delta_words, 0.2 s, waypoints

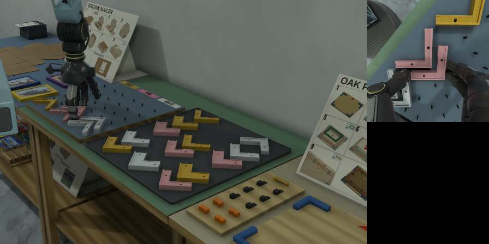R -357 654 1618, -1 100 2, 14 -2 99, 84, tips 0 -54 176, 30 52 179, 0 53 179, -30 113 166. Base. Camera 693, 0 40 92, 100 -1 0

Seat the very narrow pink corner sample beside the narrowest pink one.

R up 8 near 1 tipaway 0 open 6t500496500i500503500m500503500r500501499 B500500500
